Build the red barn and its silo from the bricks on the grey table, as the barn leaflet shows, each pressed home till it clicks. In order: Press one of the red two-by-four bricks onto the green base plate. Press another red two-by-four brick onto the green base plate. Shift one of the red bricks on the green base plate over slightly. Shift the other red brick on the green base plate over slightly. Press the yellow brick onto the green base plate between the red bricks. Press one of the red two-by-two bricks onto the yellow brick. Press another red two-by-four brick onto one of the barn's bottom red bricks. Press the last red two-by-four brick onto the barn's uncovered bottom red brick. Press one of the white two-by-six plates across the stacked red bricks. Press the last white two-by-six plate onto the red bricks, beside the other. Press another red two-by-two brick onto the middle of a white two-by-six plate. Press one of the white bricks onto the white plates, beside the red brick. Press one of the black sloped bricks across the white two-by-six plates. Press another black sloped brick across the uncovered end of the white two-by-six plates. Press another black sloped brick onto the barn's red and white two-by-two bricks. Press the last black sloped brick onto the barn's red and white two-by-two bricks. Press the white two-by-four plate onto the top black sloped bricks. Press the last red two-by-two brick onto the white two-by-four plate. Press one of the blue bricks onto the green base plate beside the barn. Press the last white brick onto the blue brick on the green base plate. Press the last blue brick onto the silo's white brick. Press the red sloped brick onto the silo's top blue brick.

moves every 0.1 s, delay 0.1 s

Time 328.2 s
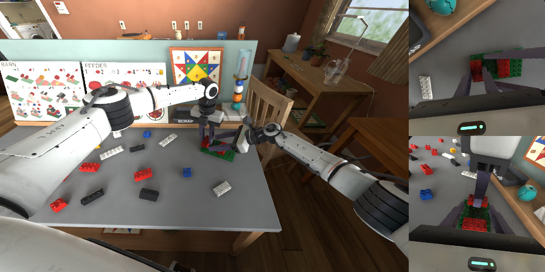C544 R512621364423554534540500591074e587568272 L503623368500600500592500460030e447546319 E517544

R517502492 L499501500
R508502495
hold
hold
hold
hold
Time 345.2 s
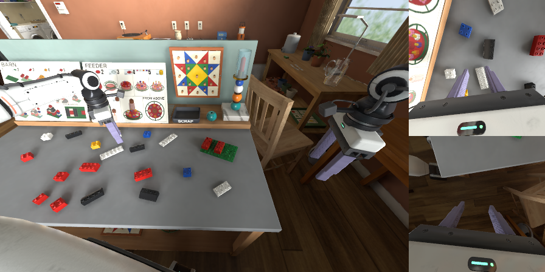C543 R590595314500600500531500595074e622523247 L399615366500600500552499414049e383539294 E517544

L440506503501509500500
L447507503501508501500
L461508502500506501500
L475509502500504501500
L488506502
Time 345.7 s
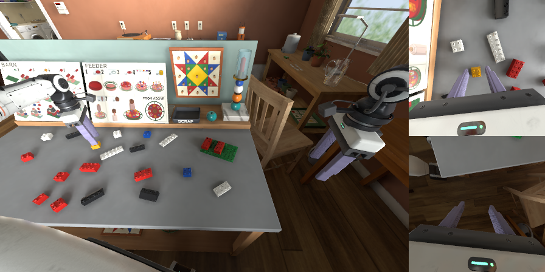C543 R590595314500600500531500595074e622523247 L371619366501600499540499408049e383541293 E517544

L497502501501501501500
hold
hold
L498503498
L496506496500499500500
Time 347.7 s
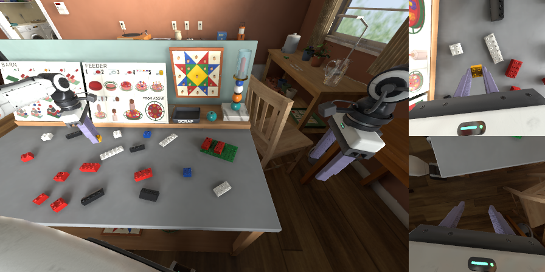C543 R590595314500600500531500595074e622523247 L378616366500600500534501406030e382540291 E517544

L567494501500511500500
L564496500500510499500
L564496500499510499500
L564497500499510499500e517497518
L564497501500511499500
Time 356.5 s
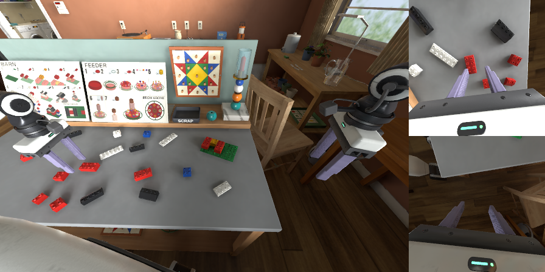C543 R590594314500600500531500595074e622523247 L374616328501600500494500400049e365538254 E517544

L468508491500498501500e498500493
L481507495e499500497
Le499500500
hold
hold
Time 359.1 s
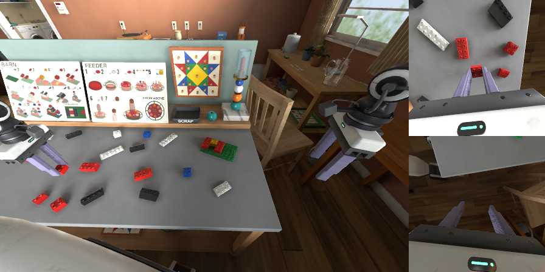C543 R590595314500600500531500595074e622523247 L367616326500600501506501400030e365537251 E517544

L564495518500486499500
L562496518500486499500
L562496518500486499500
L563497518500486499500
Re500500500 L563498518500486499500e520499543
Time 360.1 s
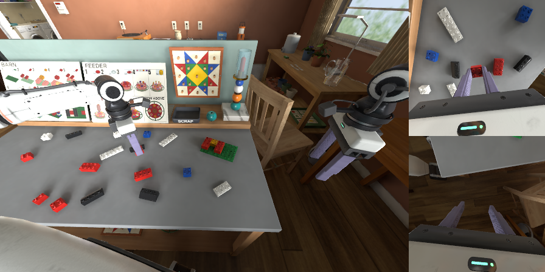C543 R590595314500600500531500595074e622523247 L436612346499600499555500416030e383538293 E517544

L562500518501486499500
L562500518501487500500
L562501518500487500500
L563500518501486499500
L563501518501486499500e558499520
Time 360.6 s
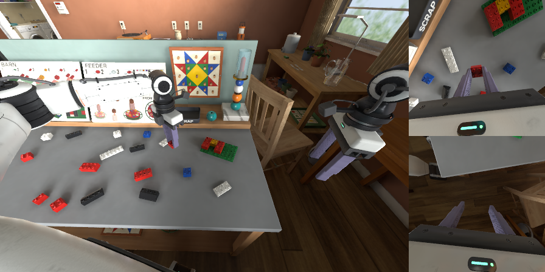C543 R590595314500600500531500595074e622523247 L470612356499600499574500433030e409539313 E517544

L562503519501487500500
L560503518501487500500
L556505516501488499500
L546506514501490499500
L532508511501493500500
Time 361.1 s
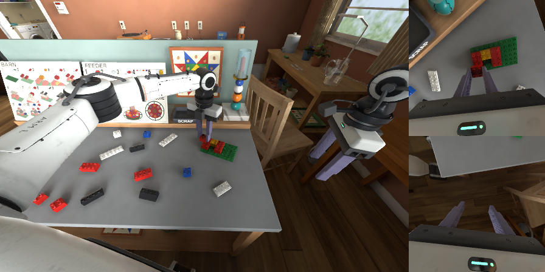C544 R590595314500600500531500595074e622523247 L503614365500600499589500454030e444541320 E517544

L518508507501496500500
L507507504
L501505502501500499500
L500503500
L500502500
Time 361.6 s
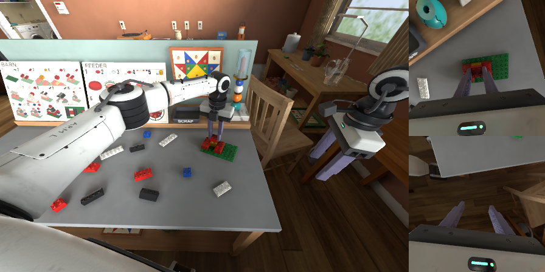C543 R590595314500600500531500595074e622523247 L512617369500600500592500460030e457543318 E517544

hold
hold
hold
L500501500
L500502500
L500502500
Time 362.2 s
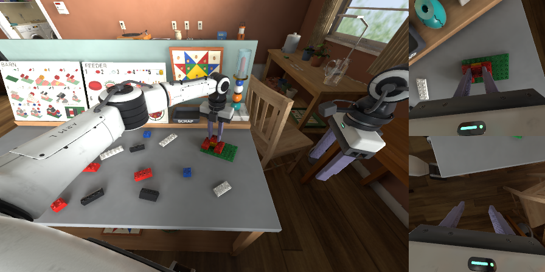C543 R590595314500600500531500595074e622523247 L512618368500600500592500460030e457544318 E517544

L500502500
L500504500
L500505500
L500506500
L500509500
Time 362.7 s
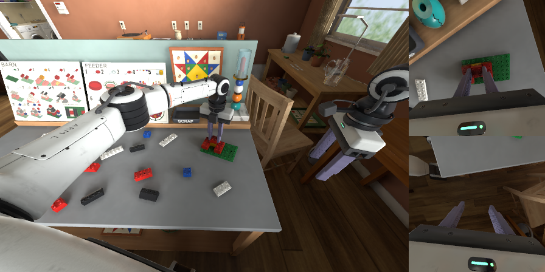C543 R590595314500600500531500595074e622523247 L512620369500600500592500460030e457544318 E517544

L500513500
L500514500
L500514500
hold
hold
L500507500
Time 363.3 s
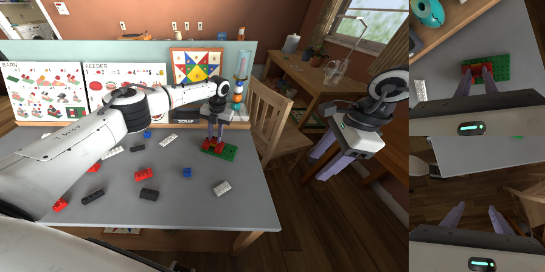C543 R590595314500600500531500595074e622523247 L512621369500600500592500460030e458545319 E517544

L500501500500501500511
L500500500
L500500500500500500500
hold
L500497500
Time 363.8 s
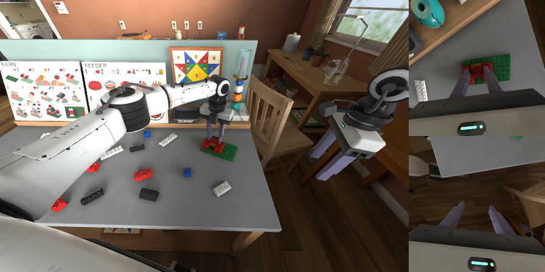C543 R590595314500600500531500595074e622523247 L512620369500600500592500460041e457545318 E517544

L498485499e495489502
L492474498e487483504
L470478493500498500500e459485506
L448489487500496500500
L436496485499494500540
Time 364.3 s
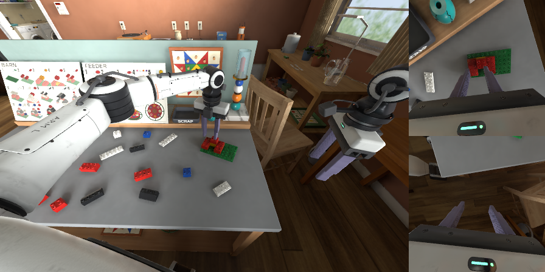C543 R590595314500600500531500595074e622523247 L503612367500600501592501462041e448539320 E517544

L436497484499494500500
L436499483499495500500
L435500483499495500500e440498481
L435501484499495500500e444496477
L435501484499495500500
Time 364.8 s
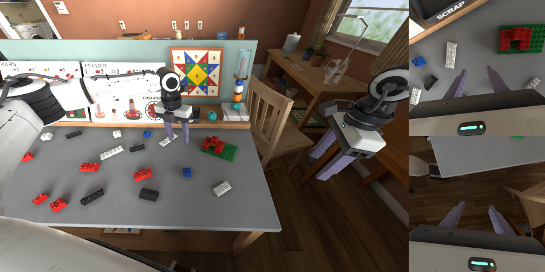C544 R590595314500600500531500595074e622523247 L469611358500600501596500471071e412539314 E517544

L436502483499495501500
L436503484499495501500
L436503484499494501500
L436503484499494500500
L437504484499495500500
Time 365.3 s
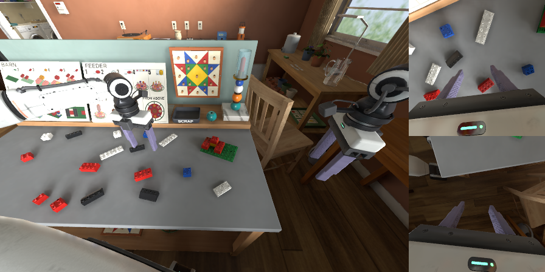C543 R590595314500600500531500595074e622523247 L434612349500600500598500481081e385539296 E517544

L437505484500495501500
L437505485500495501500
L437506485500495500500
L439507485499495500500
L443508486500496501500
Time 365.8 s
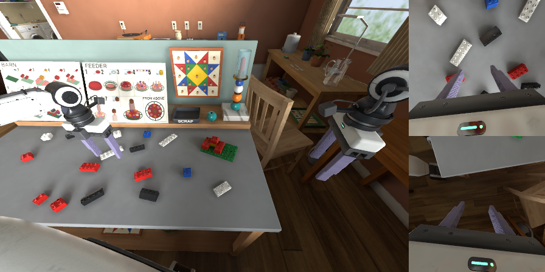C543 R590595314500600500531500595074e622523247 L400615340501600500600499490081e371539273 E517544

L453509488500496501500
L467510491
L482509496
L492505499500499501500
hold
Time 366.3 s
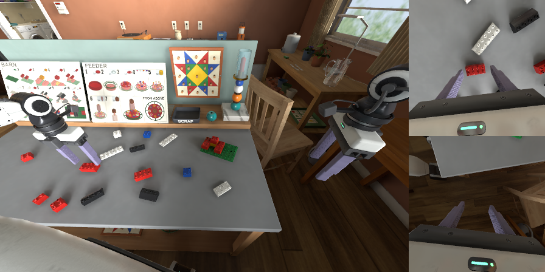C543 R590595314500600500531500595074e622523247 L381620335500600500600500495081e367538263 E517544

hold
hold
L499503498500499500500
L498507496
L498513496
L499517498
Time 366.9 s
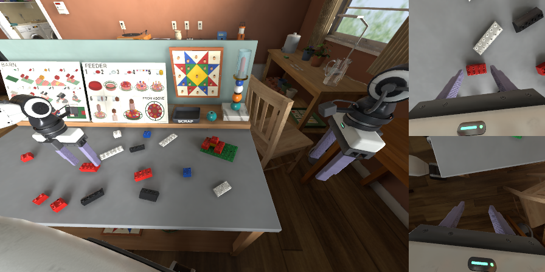C543 R590595314500600500531500595074e622523247 L380621334500600500600500497081e367538262 E517544

L500514500
L500508501500500500460
L500503500500500500460
L500501500500500500460
hold
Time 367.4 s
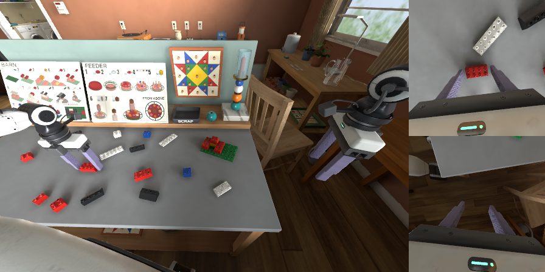C543 R590595314500600500531500595074e622523247 L380627334500600500600500496081e367538263 E517544

hold
L500500500500500500460
L500497500500500500490
L501482500500499500490
L507467502500498500490
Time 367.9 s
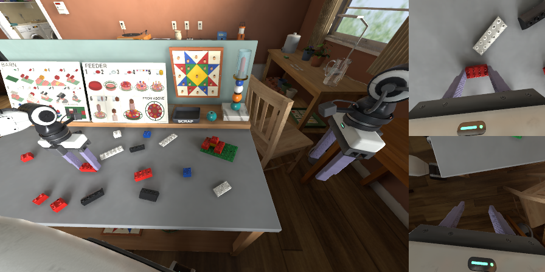C543 R590595314500600500531500595074e622523247 L380627334500600500600500496062e367538263 E517544

L531469508500492500500
L555480515500485500500
L564489518499482500500
L562492517500483499500
Re500501500 L561493516500483499500e518498538
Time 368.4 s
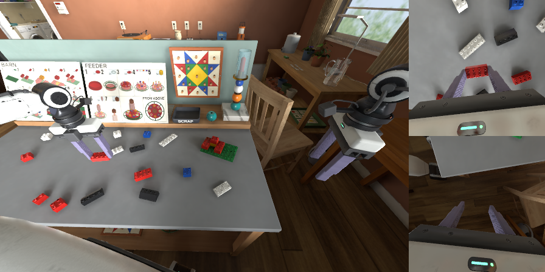C544 R590595314500600500531500595074e622523247 L400614339499600500599501516062e370539271 E517544

L561493516500483499500
L561493518500483500500
L561496516500483500500
L561496516500483499500
L561497516501483499500
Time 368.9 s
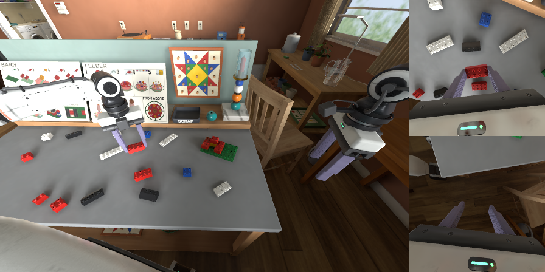C544 R590595314500600500531500595074e622523247 L433610349499600499589501546062e383538293 E517544

L561497517501483499500e541498535
L561497517500483500500e546497532
L561497517500483500500e550499529
L561499516501483500500e552499524
L561500517501483499500e554499520
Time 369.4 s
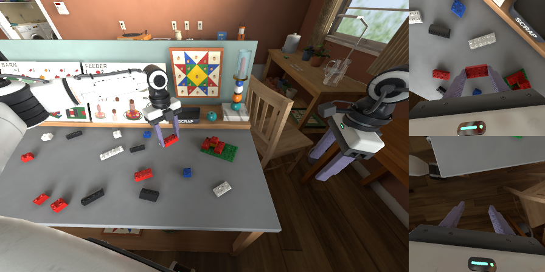C543 R590595314500600500531500595074e622523247 L466609358499600499570501572062e408538312 E517544

L560500517501483499500
L556502515501484499500
L549504513501486500500
L536507510501490500500
L523508507501494499500
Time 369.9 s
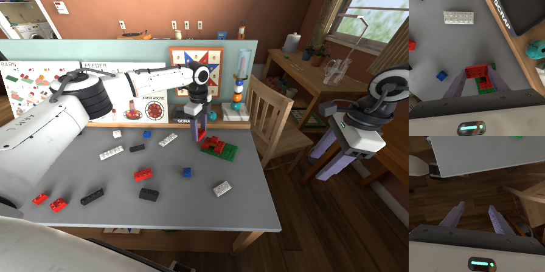C543 R590595314500600500531500595074e622523247 L497609366500600499545501589062e439538320 E517544

L510507504
L502506502
L500504501
L500502500
hold
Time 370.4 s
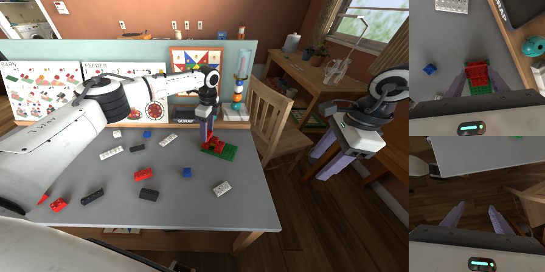C543 R590595314500600500531500595074e622523247 L503613368500600500540500592062e446540320 E517544

hold
hold
L499502501
L499504502
L499508501
L500511500
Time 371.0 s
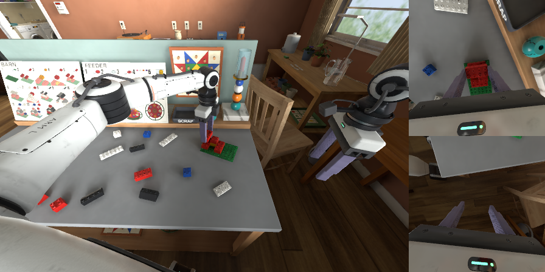C543 R590595314500600500531500595074e622523247 L503614368500600500540500592062e446541320 E517544

L500511500
L501509500
L501506500
L501504500
L500503500
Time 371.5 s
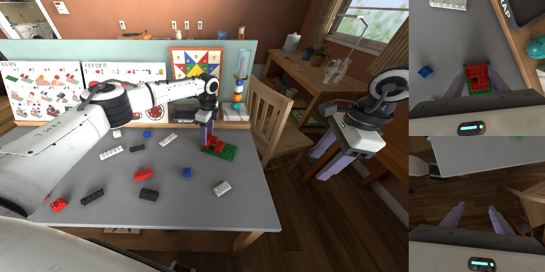C543 R590595314500600500531500595074e622523247 L503619368500600500540500592062e447544320 E517544

L500504500
L500507500
L500510500
L500515500
L500519500
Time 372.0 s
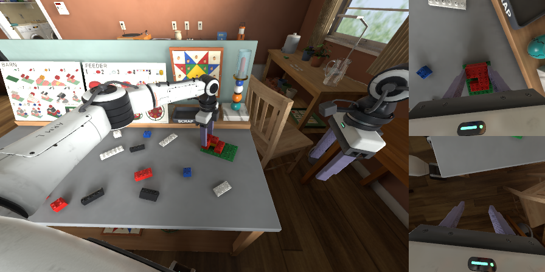C543 R590595314500600500531500595074e622523247 L504620369500600500540500592062e447544320 E517544

Le501505499
L499517500
hold
hold
L500508500
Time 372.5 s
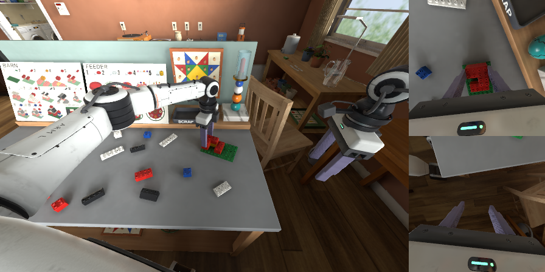C543 R590595314500600500531500595074e622524248 L504621369500600500540500592062e448545320 E517544

L500501500500500501511
L500500500
hold
hold
hold
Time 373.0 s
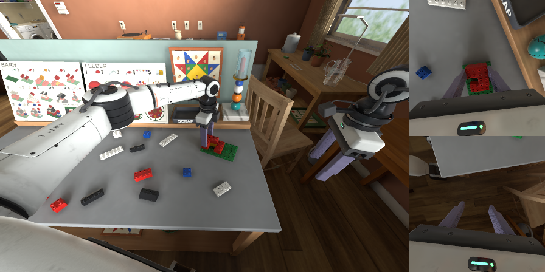C543 R590595314500600500531500595074e622523247 L504621368500600500540500592065e447545320 E517544

hold
L500497499
L498484499
L494472496500502499500
L477476485500508499500e462485501
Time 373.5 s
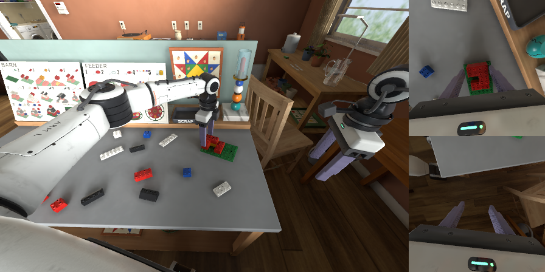C544 R590595314500600500531500595074e622523247 L503616368500600500541500591073e446543320 E517544

L458489473499514500500e442489497
L448497466499517500508e434494491
L446500464499519500500
L445501463499519501500
L445503463499519501500
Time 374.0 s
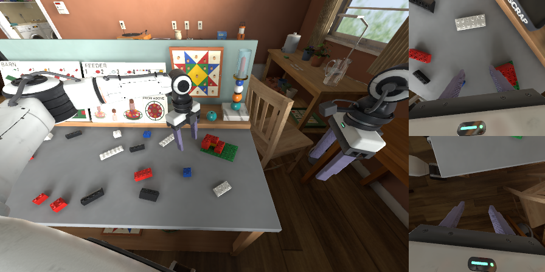C543 R590595314500600500531500595074e622523247 L479611352501600501565499576081e417538316 E517544

L445506463499519500500
L445508463499519500500
L447509464499518501500
L451511467499517501500
L459513472498515501500
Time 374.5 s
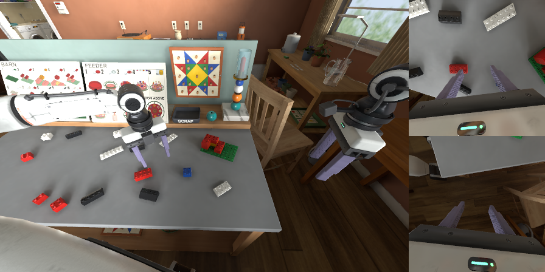C543 R590595314500600500531500595074e622523247 L451614333501600501587499550081e387539298 E517544

L471513481499510501500
L484512489499505501500
L493506495499502500500
hold
hold
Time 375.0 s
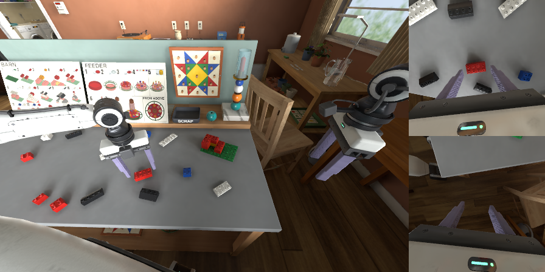C544 R590595314500600500531500595074e622523247 L440619325501600500592499538081e377540285 E517544

hold
L499508501
L497514501
L498515501500499501500
L499512501
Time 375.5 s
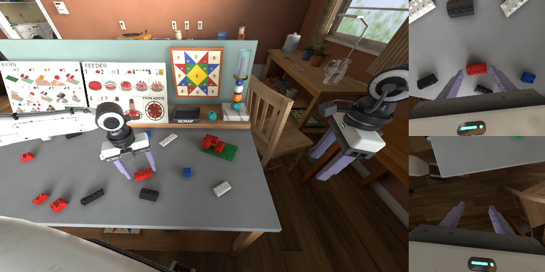C543 R590595314500600500531500595074e622523247 L439623326500600500592500538081e377541285 E517544

L500509500e501499502
L500506499500500499460e500498500
L501503500500500499460
L500501500500500500460
hold
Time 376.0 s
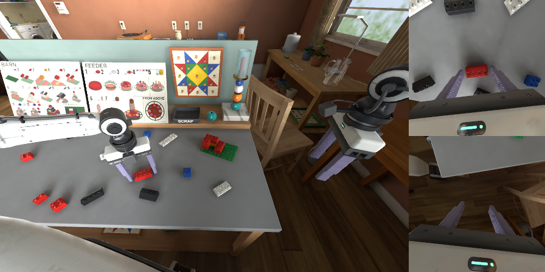C543 R590595314500600500531500595074e622523247 L439627326500600500592500539081e378541286 E517544

L500500500500500500460
L500500500500500500490
L500497500500500500490
L501481501500500500490
L507465503500498500500
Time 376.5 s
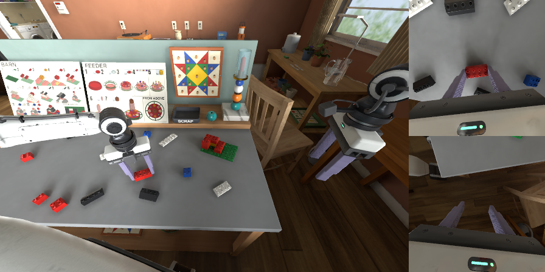C544 R590595314500600500531500595074e622523247 L439626326500600500592500539062e378541286 E517544

L529468513500492500500
L551478523500486500500
L560486528500484501500e547494550
L560489527500484500500
L558491526501484499500
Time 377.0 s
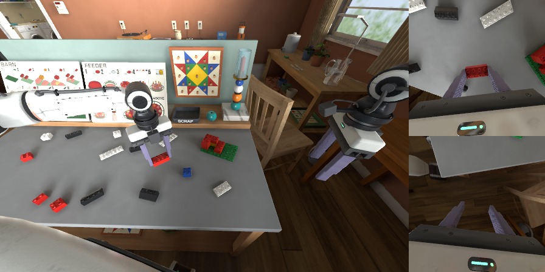C544 R590595314500600500531500595074e622523247 L461612336499600499582501557062e391538301 E517544

L558494526501484499500
L558495527501484500500
L558496527501484500500
L558498527501484499500e560499516
L558500527501484499500e562499510
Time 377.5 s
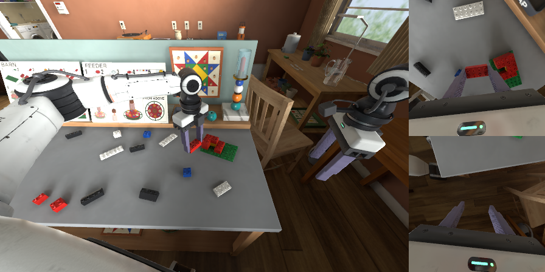C543 R590595314500600500531500595074e622523247 L492609350499600499561501579062e422538317 E517544

L554502525501485499500e561501504
L547504522501487499500
L534507517502490500500
L521510512502494500500
L509509507501497499500
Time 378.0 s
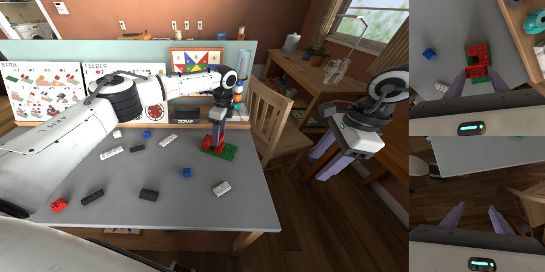C543 R590595314500600500531500595074e622523247 L517611361499600499541501591062e454539319 E517544

L502507503
L500504501
L500502501
L500501500
hold
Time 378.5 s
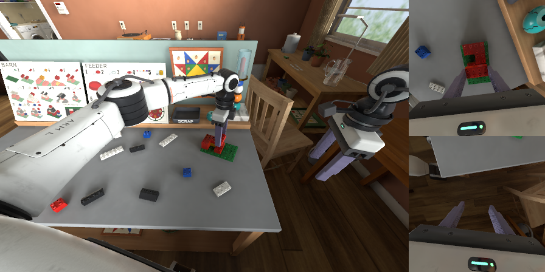C543 R590595314500600500531500595074e622523247 L518613362500600500540500592062e457541318 E517544

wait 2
L500501500
L501503500
L501508500
L501512500
L499511500
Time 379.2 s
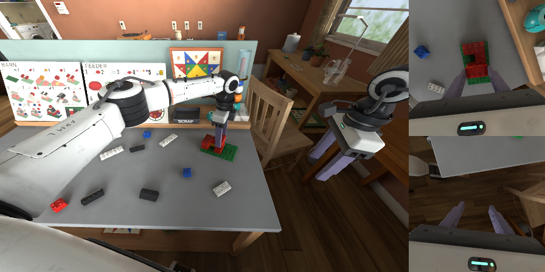C543 R590595314500600500531500595074e622523247 L519615362500600500540500592062e458542318 E517544

L499509501
L499506501
L500504500
L500504500
L500505500
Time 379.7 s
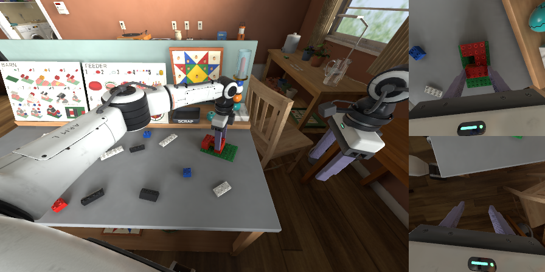C543 R590595314500600500531500595074e622523247 L518619362500600500540500592062e458544318 E517544

L500506500
L500510500
L499515500
L499519500
L499517500
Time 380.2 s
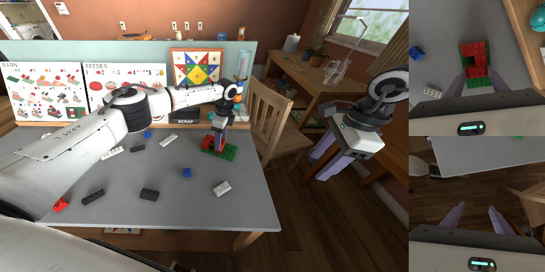C543 R590595314500600500531500595074e622523247 L518621363500600500540500592062e458545318 E517544

hold
hold
L499508500
L499501500500500501511
L500500500
hold
